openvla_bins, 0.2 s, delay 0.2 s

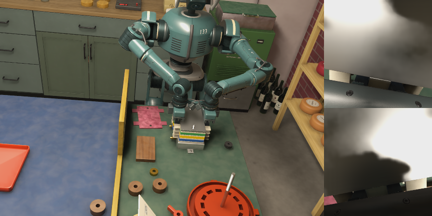R 61 81 1463, -10 80 60, 2 60 -80, 26. L 192 91 1474, -11 79 60, -2 -61 79, 26. Base. Camera 989, 11 -79 -60

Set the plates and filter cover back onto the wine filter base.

128 128 128 128 128 128 94 128 128 128 128 128 128 83 128 128 128
